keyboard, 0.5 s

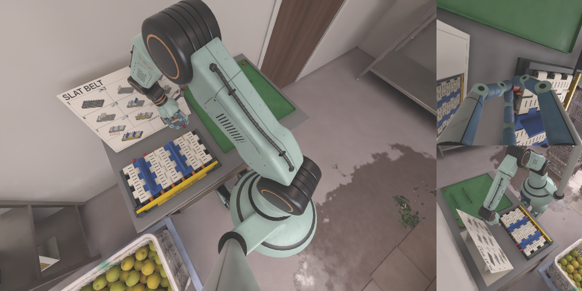R -175 623 372, 38 91 -17, 23 -27 -94, 5, tips 0 -3 144, 13 6 145, -13 6 146. Base. Head -34 68. Camera 1481, 0 92 38, 100 0 0

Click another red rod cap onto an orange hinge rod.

> a113 s78 k17 q10 j7 x5 index 0 1 0
